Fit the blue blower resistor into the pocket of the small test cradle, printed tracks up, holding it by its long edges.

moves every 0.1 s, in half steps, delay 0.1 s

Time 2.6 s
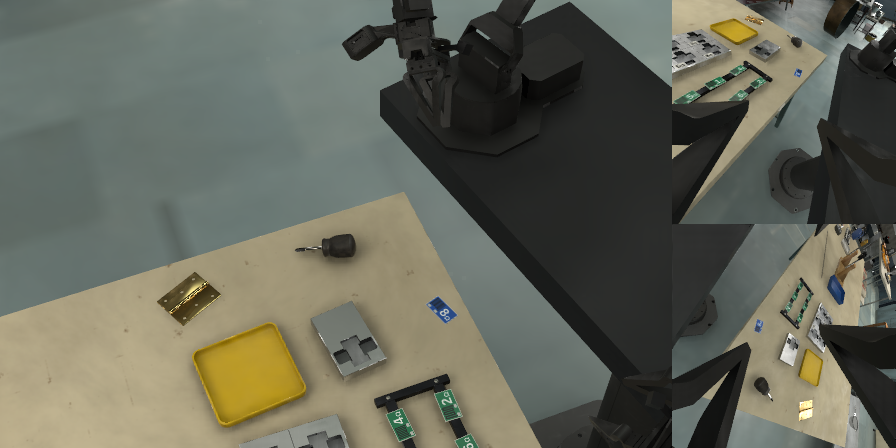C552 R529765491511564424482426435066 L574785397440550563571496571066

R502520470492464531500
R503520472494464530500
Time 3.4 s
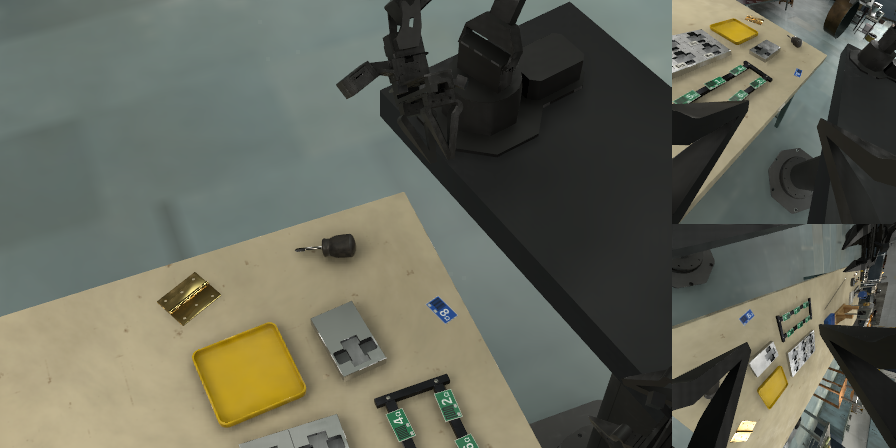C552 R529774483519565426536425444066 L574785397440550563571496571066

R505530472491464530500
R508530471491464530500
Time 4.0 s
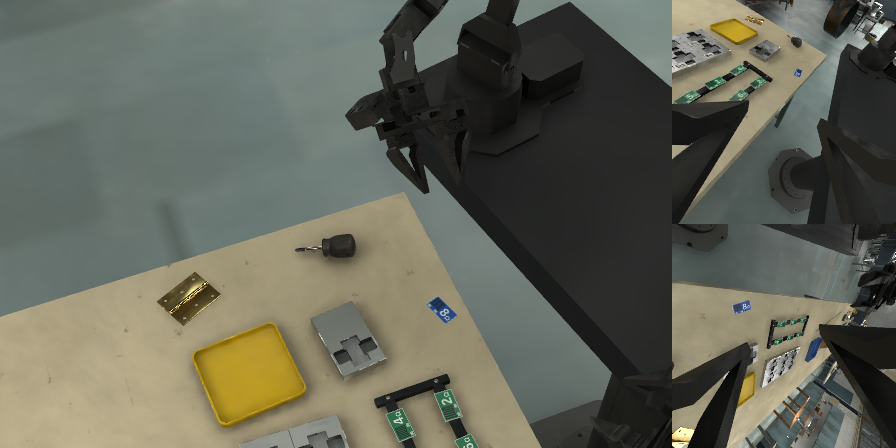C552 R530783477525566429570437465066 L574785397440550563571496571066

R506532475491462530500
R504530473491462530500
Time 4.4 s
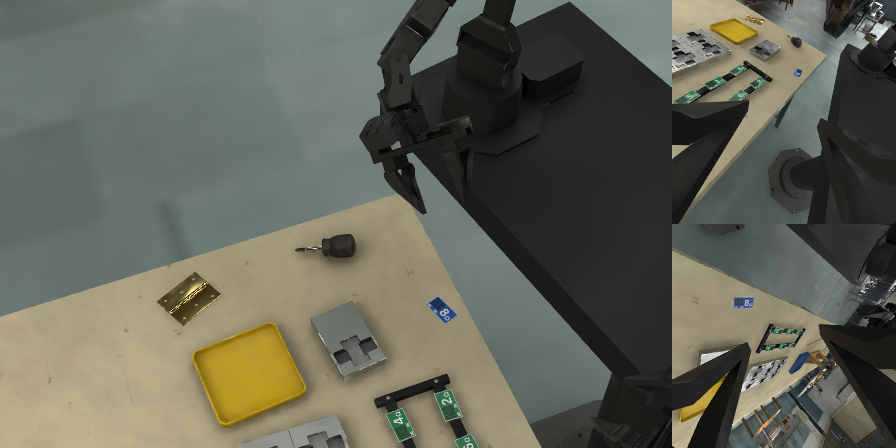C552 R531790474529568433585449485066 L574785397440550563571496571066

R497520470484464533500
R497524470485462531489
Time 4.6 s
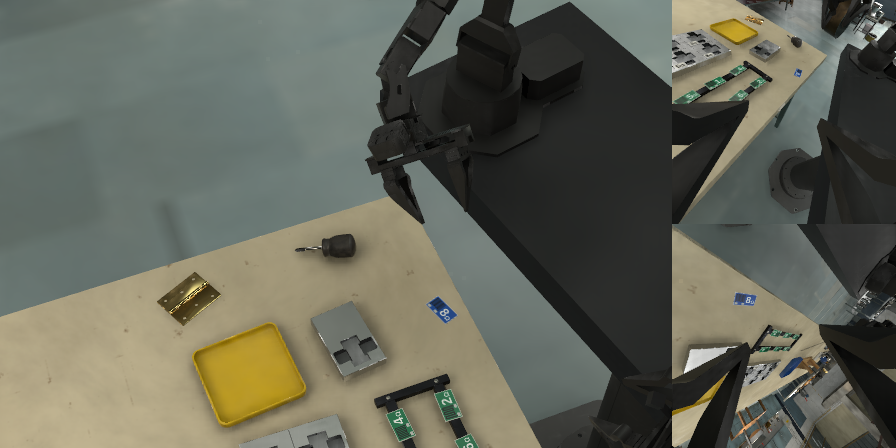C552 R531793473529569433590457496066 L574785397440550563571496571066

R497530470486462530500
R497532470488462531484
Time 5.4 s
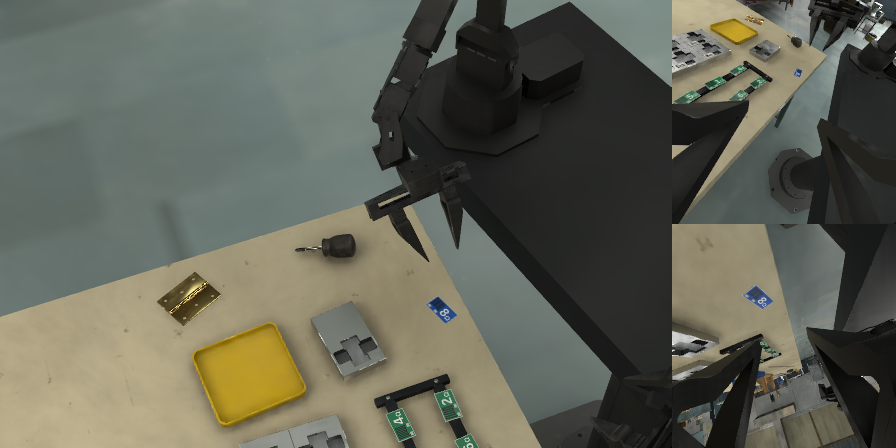C552 R531808467534572440591490540044 L574785397440550563571496571066

R500524480489474519500
R500516483491480516500
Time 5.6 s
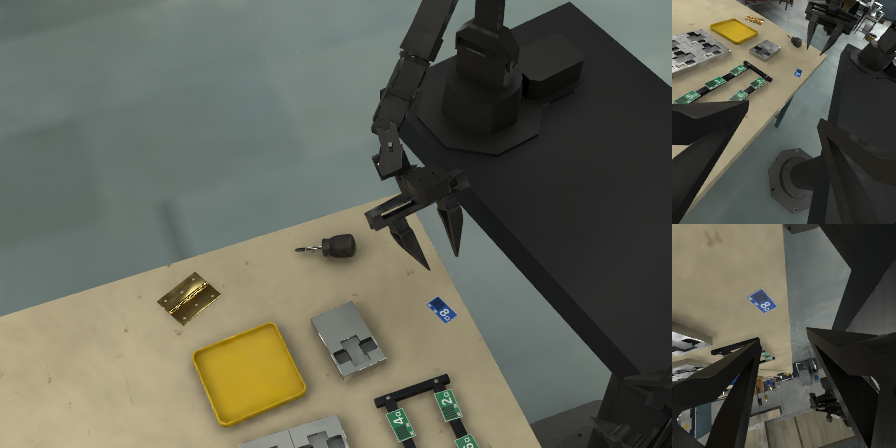C552 R531811467535573441588496548044 L574785397440550563571496571066

R502508484492486511500
R500500486494490508500
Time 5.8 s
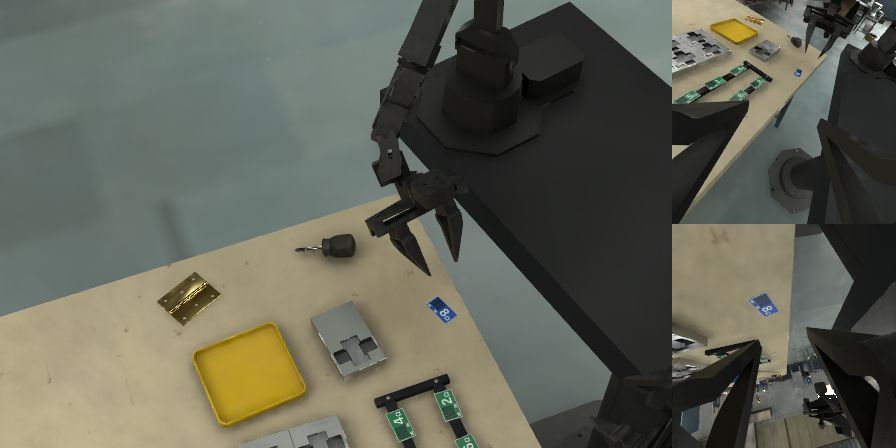C552 R531813466535573442586499552044 L574785397440550563571496571066

hold
hold
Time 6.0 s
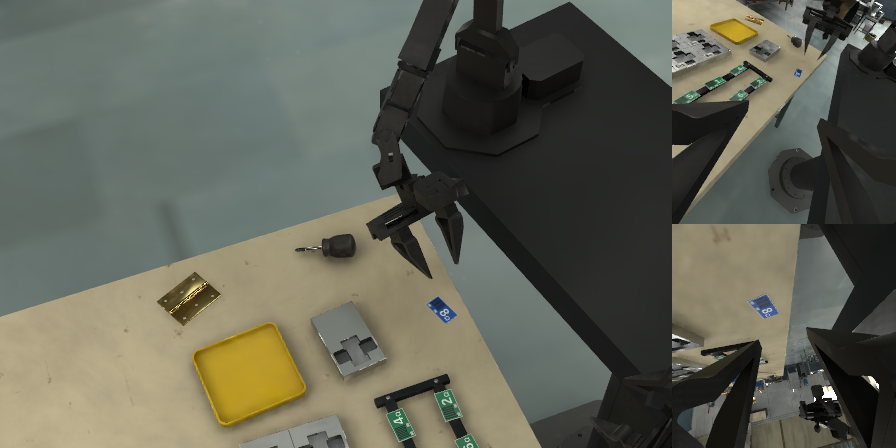C552 R532813466536573442585500553044 L574785397440550563571496571066

hold
R496500482
R493510475498498503500
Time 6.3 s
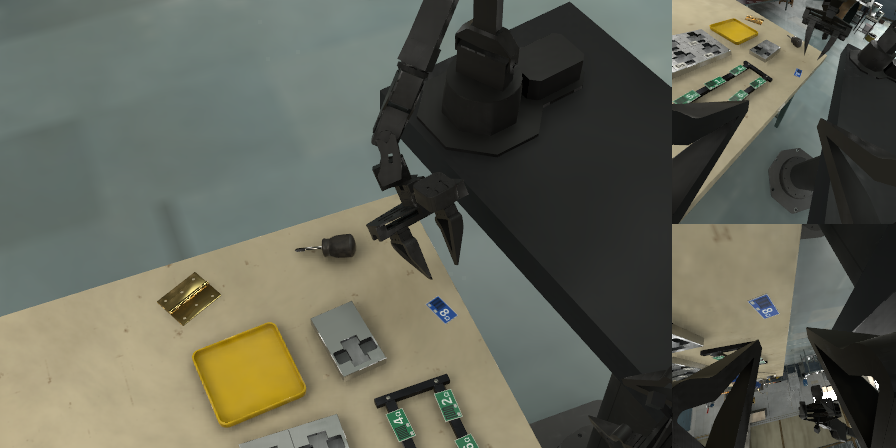C552 R532813466536573442585500553044 L574785397440550563571496571066

R493522465498498506500
R493530458498496506500
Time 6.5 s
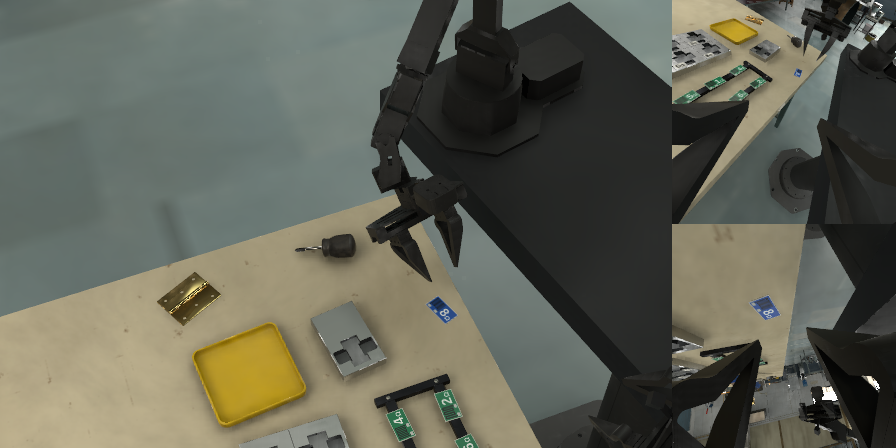C552 R531815465536574443585500553044 L574785397440550563571496571066

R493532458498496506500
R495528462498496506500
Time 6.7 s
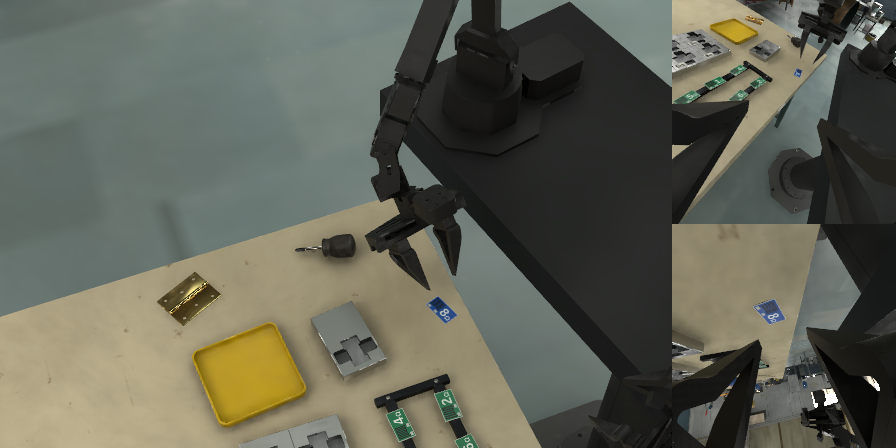C552 R531819462535575444584501554044 L574785397440550563571496571066

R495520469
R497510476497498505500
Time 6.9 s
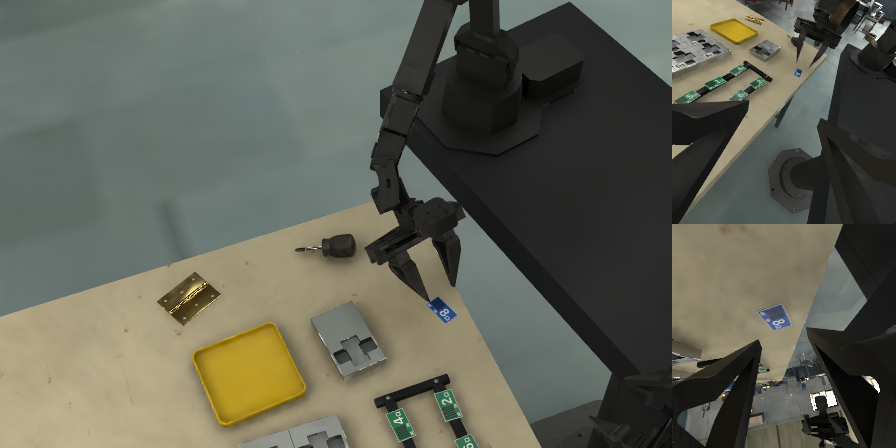C552 R530822461535576445583502555044 L574785397440550563571496571066

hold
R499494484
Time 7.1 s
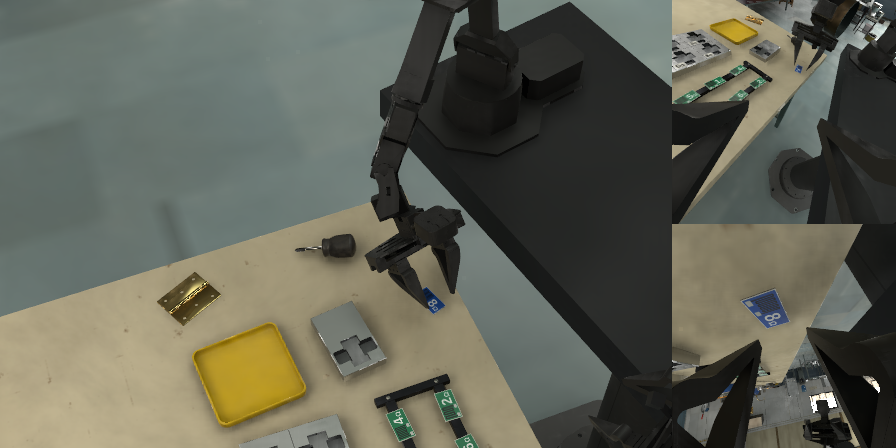C552 R530824460534576445583502555044 L574785397440550563571496571066

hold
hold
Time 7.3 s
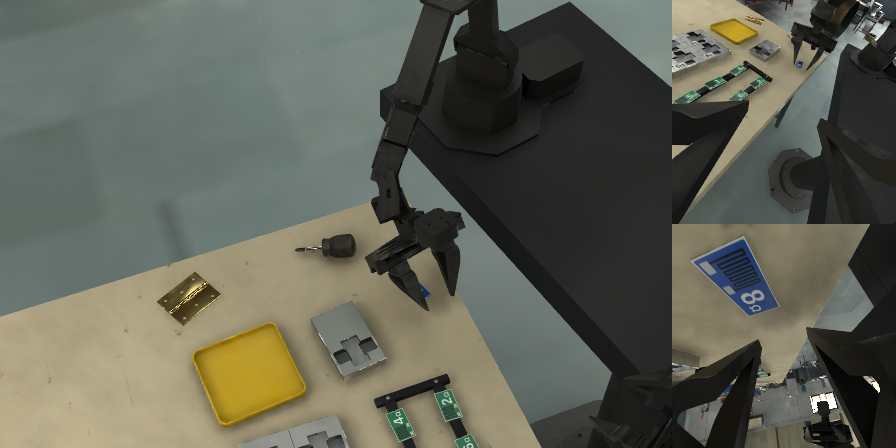C552 R530824459534576445583502555044 L574785397440550563571496571066

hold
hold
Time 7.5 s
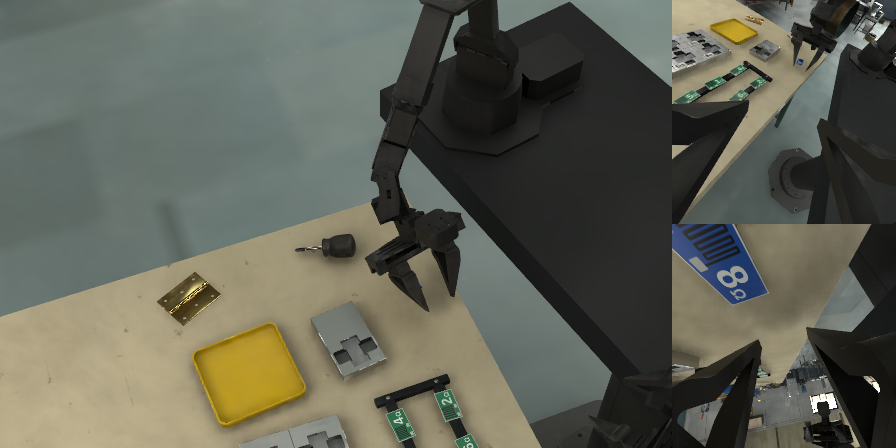C552 R530824459534576445583502555044 L574785397440550563571496571066

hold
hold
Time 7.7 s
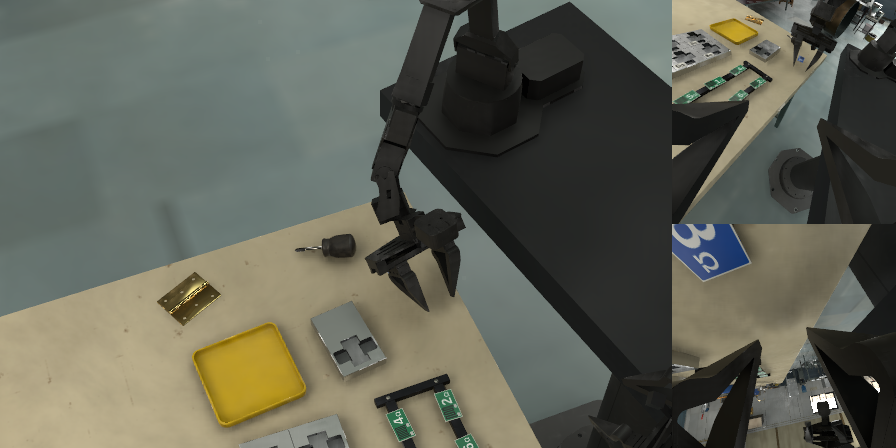C552 R530824459534576445583502555044 L574785397441550563571496571066

R490468493496500502500
R484446498495502504500
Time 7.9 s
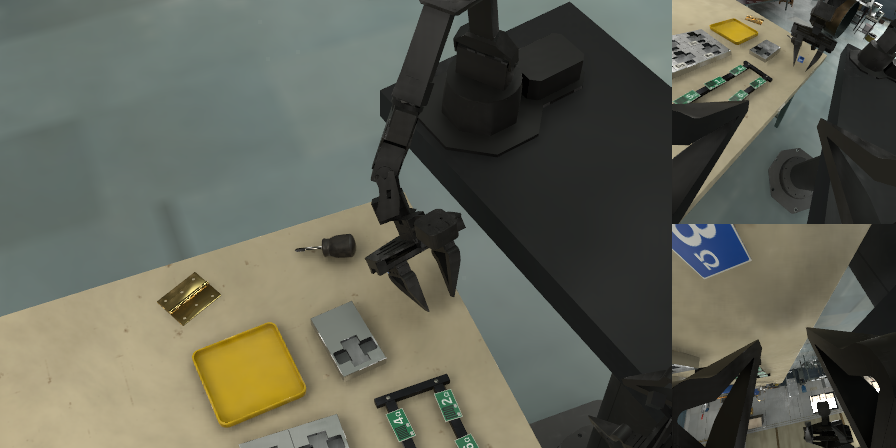C552 R530824459534576445583502555044 L574785397441550563571496571066

R482428504493504503500
R481420509
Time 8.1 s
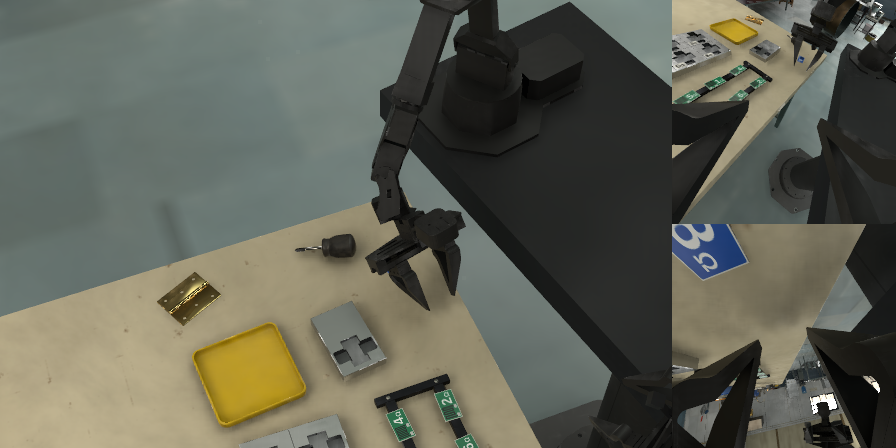C552 R530822460535576446583501555044 L574785397440550563571496571066

R485432514493502503500
R489450519496500502500
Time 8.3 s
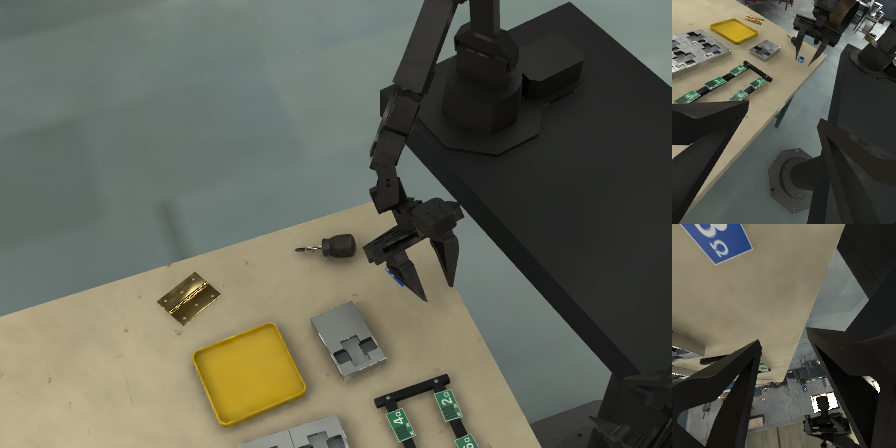C552 R529817461534576444584503554044 L574785397441550563571496571066

R493474517497500500500
R493490510499500502500
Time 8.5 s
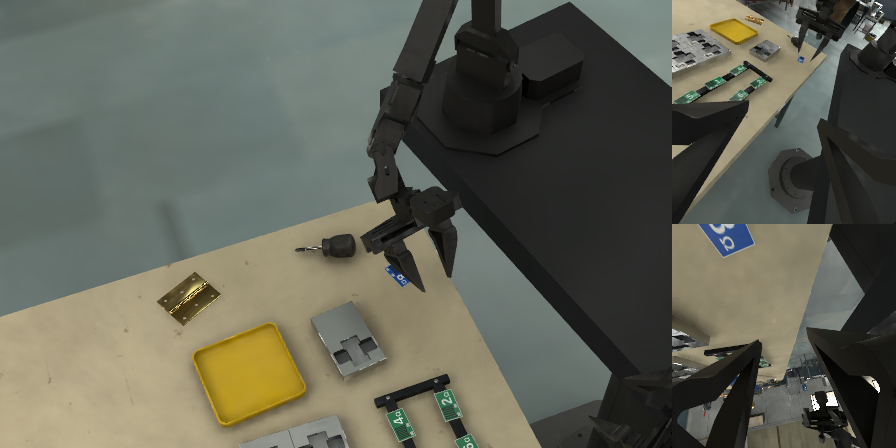C552 R529814463534576444584503555044 L574785397441550563571496571066

R495494504
hold
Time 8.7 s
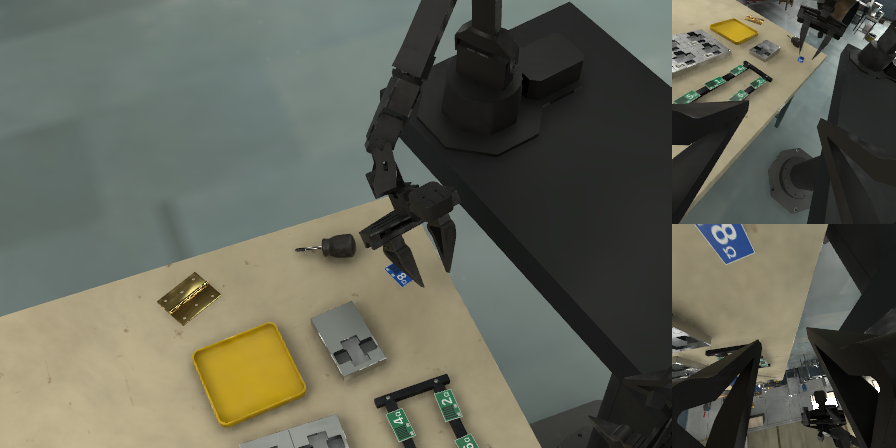C552 R529815464534576445584502555044 L574785397441550563571496571066

R497492498497500500500
hold
R496490499
R488480506496502502500
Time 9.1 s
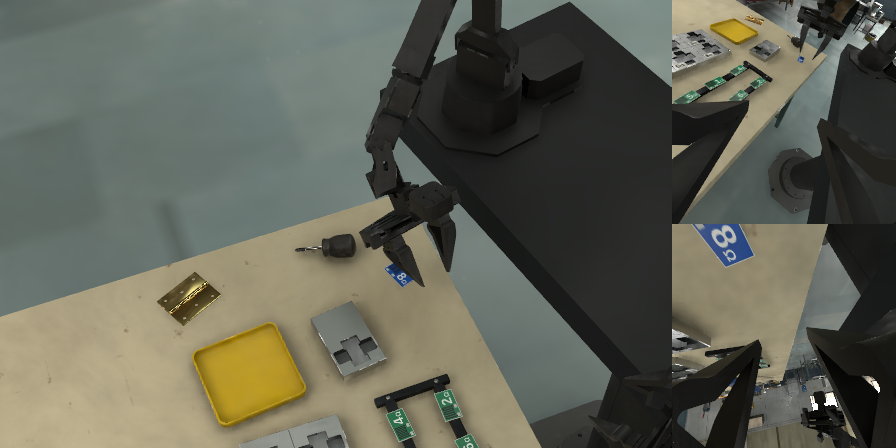C552 R529815464534576445584502555044 L574785397441550563571496571066

R478470514495502504500
R463464528494502505500
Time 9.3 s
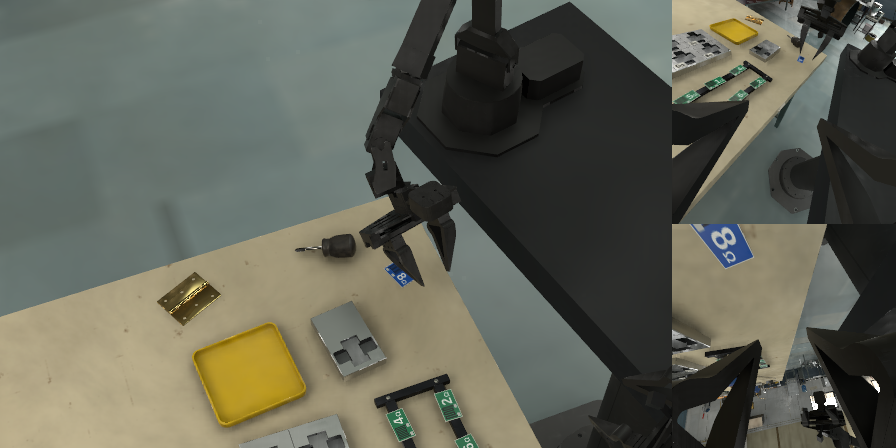C552 R528814465534576445584502555044 L574785397441550563571496571066

R453464538
R446472548
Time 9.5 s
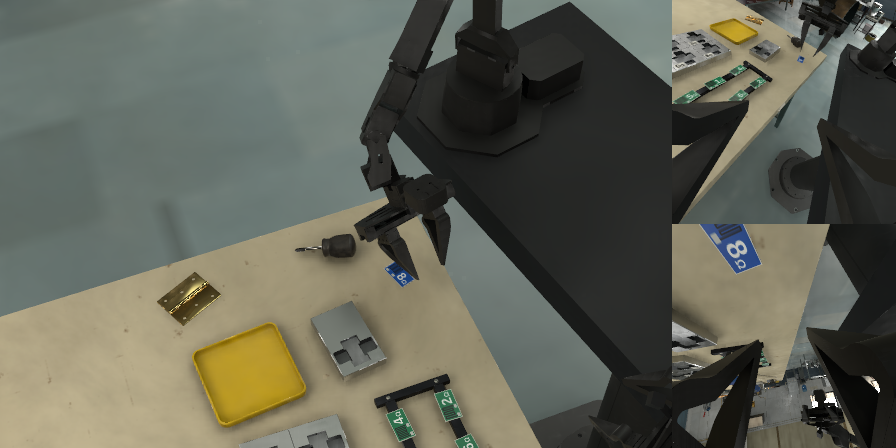C552 R525812468534576444584503554044 L574785397441550563571496571066

R446482552495502504500
R448490552496502502500
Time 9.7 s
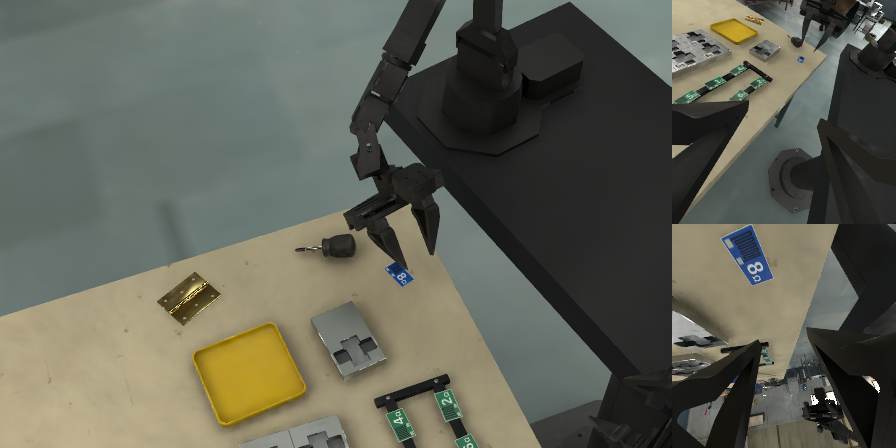C552 R521812472533576444584503554044 L574785397441550563571496571066

R454496548497502500500
R463500538498502499500
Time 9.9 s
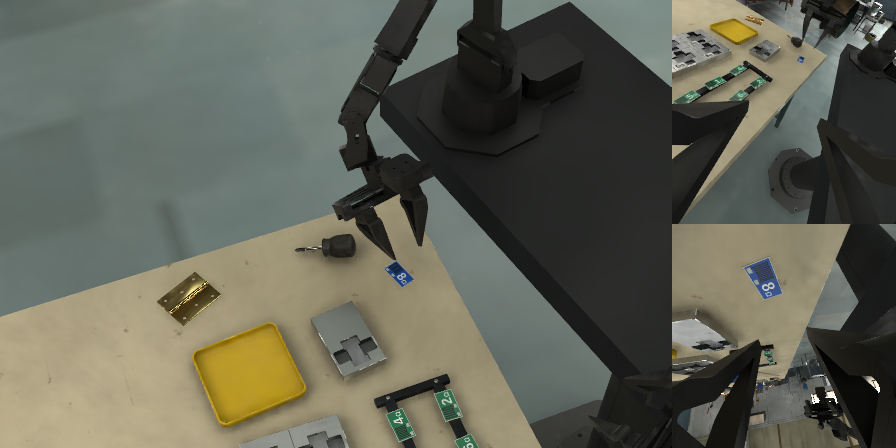C552 R517812476533576444584503554044 L574785397441550563571496571066

R473502527
R484504516498502499500
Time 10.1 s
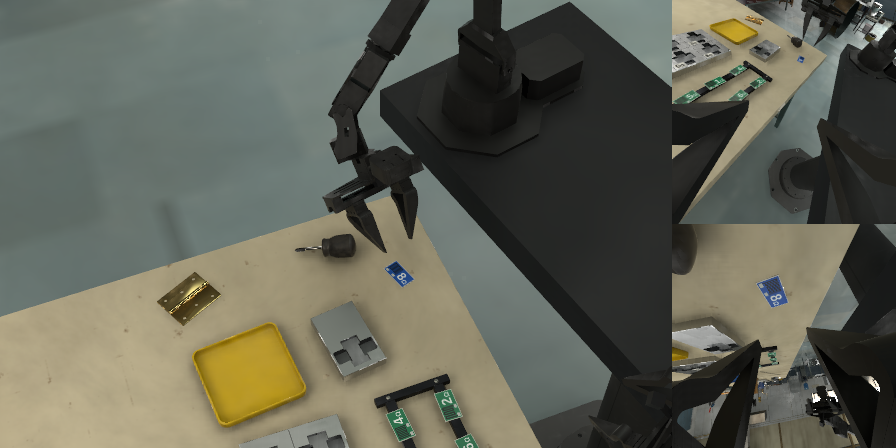C552 R515812479533576443585503553044 L574785397441550563571496571066

R489504505
R493500500497502500500
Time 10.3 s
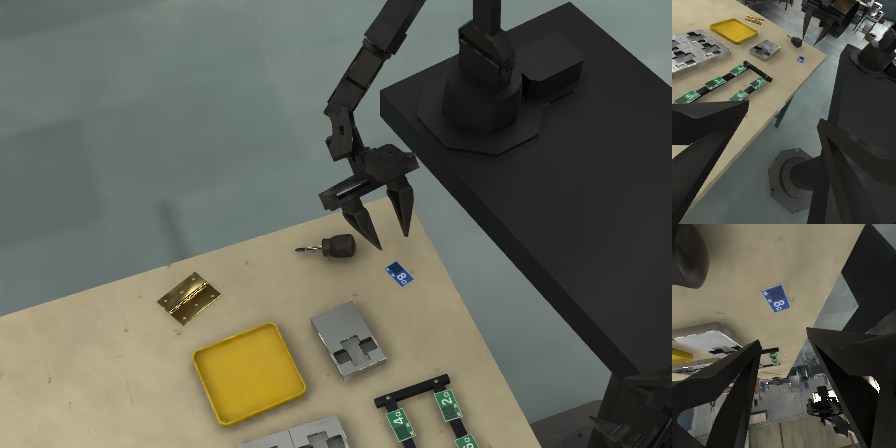C552 R514813479533575443585503553044 L574785397441550563571496571066

hold
hold
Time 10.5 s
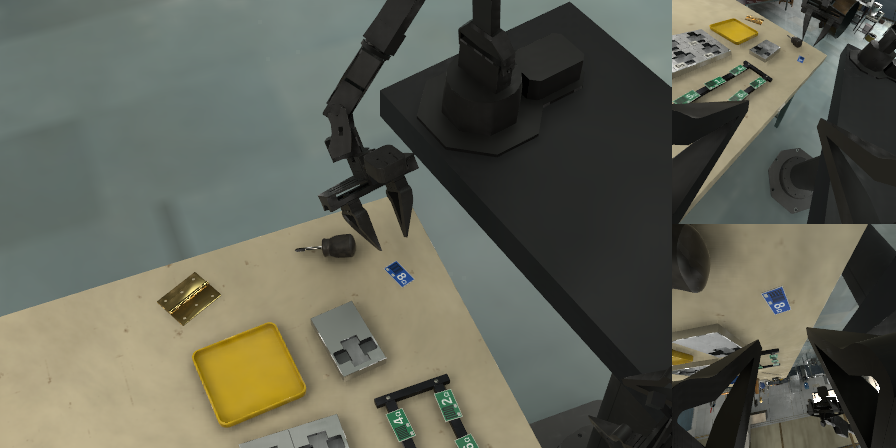C552 R514813479533575443585503553044 L574785397441550563571496571066

hold
R503504492
R509514484499500502500
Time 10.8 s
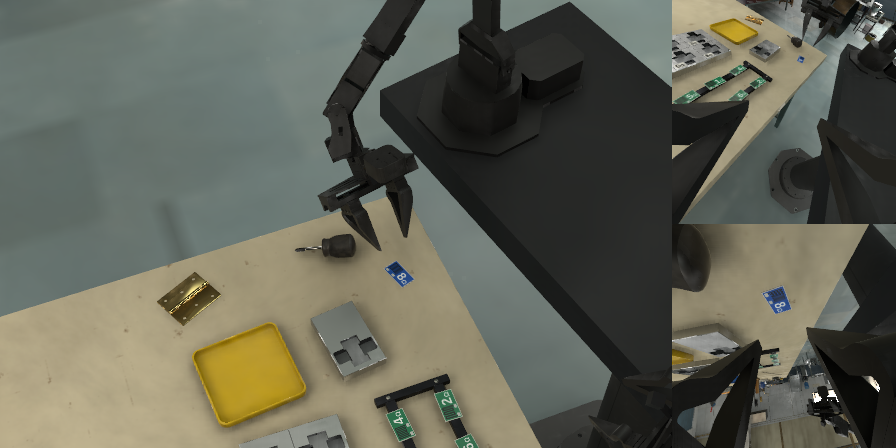C552 R514813479533575443585503553044 L574785397441550563571496571066

R513528478
R517538476
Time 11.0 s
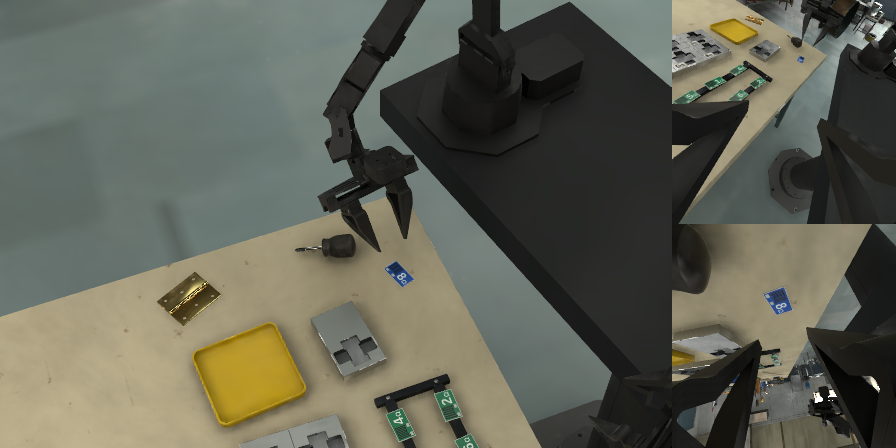C552 R514815478532575443585503552044 L574785397441550563571496571066

R514540480
R510536485
